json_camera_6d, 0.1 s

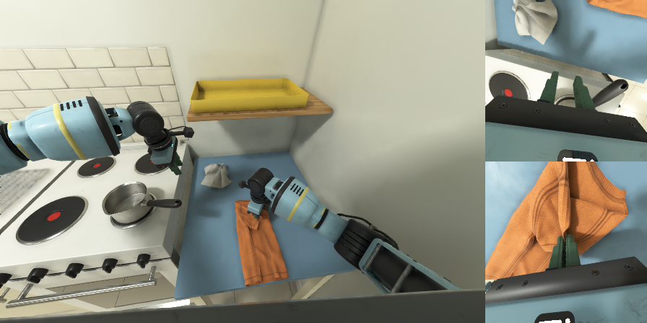R 63 226 683, 0 77 64, 45 -57 69, 4. L -226 21 569, 8 61 79, 13 78 -62, 28. Base. Head -3 40. Camera 1449, 0 -76 -64
{"right": {"position": [0.063, 0.226, 0.683], "rotation": [-0.894, -0.287, 0.344, 0.448, -0.574, 0.685], "gripper": 0.004}, "left": {"position": [-0.226, 0.021, 0.569], "rotation": [0.989, -0.149, 0.014, 0.125, 0.778, -0.616], "gripper": 0.028}, "base": [0.000, 0.000, 0.000], "head": [-0.048, 0.700]}

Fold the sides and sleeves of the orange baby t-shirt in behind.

{"right": {"position": [0.064, 0.228, 0.685], "rotation": [-0.896, -0.284, 0.342, 0.444, -0.576, 0.686], "gripper": 0.006}, "left": {"position": [-0.226, 0.021, 0.569], "rotation": [0.989, -0.149, 0.014, 0.126, 0.778, -0.616], "gripper": 0.028}, "base": [0.000, 0.000, 0.000], "head": [-0.047, 0.700]}
